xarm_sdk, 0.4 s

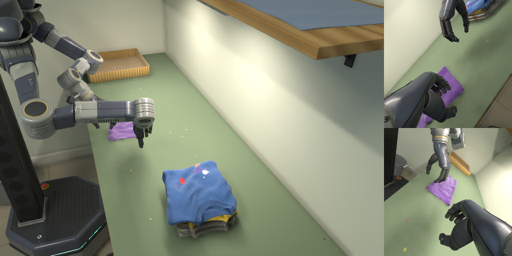R 446 -365 866, 1 5 -100, 6 100 5, 40, tips 15 21 124, 21 75 125, 4 76 125, -13 75 122, -27 77 109. L 322 -174 835, -2 0 -100, -97 26 2, 40, tips 15 -20 124, 21 -75 126, 4 -75 125, -12 -73 121, -27 -75 109. Base. Camera 336 -1324 1563, 26 79 -56, 95 -30 1
right.set_servo_cartesian([446.2, -365.5, 865.9, 177.2, 0.4, 176.5])
right.set_gripper_position(351)
right.move_thumb(15.3, 20.7, 124.2)
right.move_index(21.0, 74.9, 125.3)
right.move_middle(4.1, 75.9, 125.3)
right.move_ring(-12.7, 75.2, 121.9)
right.move_little(-27.3, 76.9, 108.9)
left.set_servo_cartesian([322.2, -174.5, 835.4, 178.6, -0.1, -105.1])
left.set_gripper_position(355)
left.move_thumb(15.1, -19.9, 124.4)
left.move_index(20.9, -75.3, 125.7)
left.move_middle(4.1, -74.6, 125.4)
left.move_ring(-12.4, -73.1, 121.5)
left.move_little(-27.5, -75.3, 109.3)
base.move(0.0, 0.0, 0.0)

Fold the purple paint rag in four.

right.set_servo_cartesian([413.5, -356.8, 859.7, 172.6, 0.1, 177.9])
right.set_gripper_position(356)
right.move_thumb(14.5, 18.9, 124.1)
right.move_index(21.0, 74.2, 125.3)
right.move_middle(4.0, 74.4, 125.4)
right.move_ring(-12.7, 75.0, 121.9)
right.move_little(-27.3, 76.8, 108.9)
left.set_servo_cartesian([389.7, -190.3, 852.9, 179.9, -0.3, -119.4])
left.set_gripper_position(323)
left.move_thumb(15.2, -20.8, 124.4)
left.move_index(21.0, -72.1, 125.4)
left.move_middle(4.1, -72.4, 125.4)
left.move_ring(-12.4, -72.5, 121.5)
left.move_little(-27.4, -74.6, 109.3)
base.move(0.0, -0.1, 0.0)
